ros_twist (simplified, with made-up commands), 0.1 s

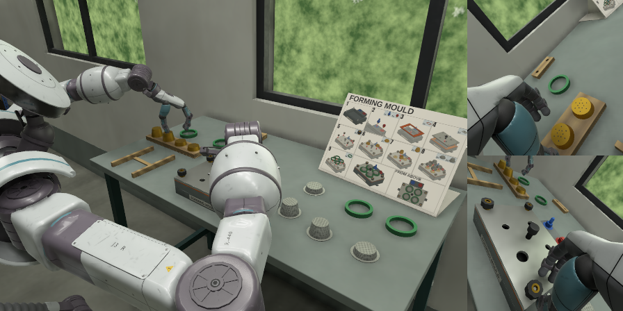R 619 -261 946, 0 0 -100, 73 69 1, 31, tips 18 32 152, 34 84 154, 9 84 154. L 733 299 956, 1 0 -100, -97 24 -1, 60, tips 21 -18 153, 34 -98 154, 9 -98 154. Base. Camera 37 -964 1511, 56 70 -44, 78 -63 -3

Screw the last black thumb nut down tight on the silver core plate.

right_twist: {linear: {x: -0.056, y: 0.008, z: 0.000}, angular: {x: 0.00, y: 0.00, z: 0.00}}
right_gripper: {position: 0.034}
right_thumb: {thumb_x: 0.018, thumb_y: -0.003, thumb_z: 0.005}
right_index: {index_x: 0.000, index_y: 0.000, index_z: 0.000}
right_middle: {middle_x: 0.000, middle_y: 0.000, middle_z: 0.000}
left_twist: {linear: {x: 0.000, y: 0.000, z: 0.000}, angular: {x: 0.00, y: 0.00, z: 0.00}}
left_gripper: {position: 0.060}
left_thumb: {thumb_x: 0.000, thumb_y: 0.000, thumb_z: 0.000}
left_index: {index_x: 0.000, index_y: 0.000, index_z: 0.000}
left_middle: {middle_x: 0.000, middle_y: 0.000, middle_z: 0.000}
cmd_vel: {linear: {x: 0.000, y: 0.000}, angular: {z: 0.00}}
